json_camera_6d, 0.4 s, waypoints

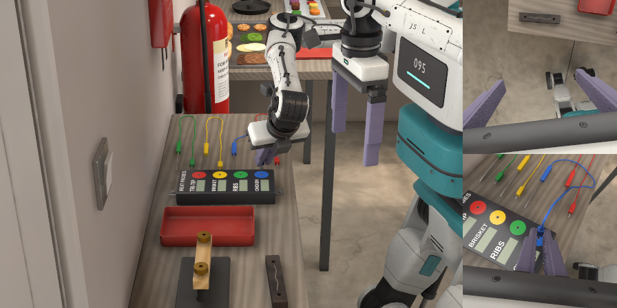R 75 13 1696, -19 43 88, 95 -16 28, 11. L 217 -22 1272, 2 89 46, -26 -44 86, 128. Base. Camera 865, -2 -89 -46
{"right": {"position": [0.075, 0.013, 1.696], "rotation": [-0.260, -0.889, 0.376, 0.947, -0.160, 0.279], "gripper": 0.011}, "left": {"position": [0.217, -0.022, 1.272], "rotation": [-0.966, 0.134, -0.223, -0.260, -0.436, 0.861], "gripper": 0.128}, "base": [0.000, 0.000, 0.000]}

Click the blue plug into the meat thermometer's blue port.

{"right": {"position": [0.075, 0.015, 1.697], "rotation": [-0.258, -0.898, 0.355, 0.947, -0.162, 0.279], "gripper": 0.000}, "left": {"position": [0.217, -0.022, 1.273], "rotation": [-0.966, 0.134, -0.223, -0.260, -0.437, 0.861], "gripper": 0.128}, "base": [0.000, 0.000, 0.000]}
